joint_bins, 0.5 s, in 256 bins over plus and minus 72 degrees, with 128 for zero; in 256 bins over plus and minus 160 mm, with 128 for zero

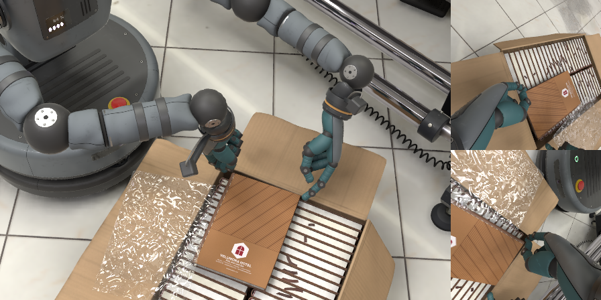R joints 82 4 -86 67 -88 74 39, 493 108 302, 53 48 -70, -76 -10 -65, 0, tips 33 78 94, 29 110 121, 6 41 64, -10 37 58, -22 37 54. L joints 65 28 -42 36 -94 86 -144, 551 172 294, -39 -80 -46, -70 -7 71, 0, tips 33 -78 95, 29 -110 121, 5 -40 64, -10 -38 59, -22 -37 55. Torso joints 109. Camera 976 -422 1391, -40 40 -82, 67 74 3

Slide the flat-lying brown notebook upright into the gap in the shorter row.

124 126 126 123 126 124 125 0 128 128 128 128 128 128 128 128 128 128 128 128 128 128 128 128 123 127 115 128 124 118 0 128 128 128 128 128 128 128 128 128 128 128 128 128 128 128 128
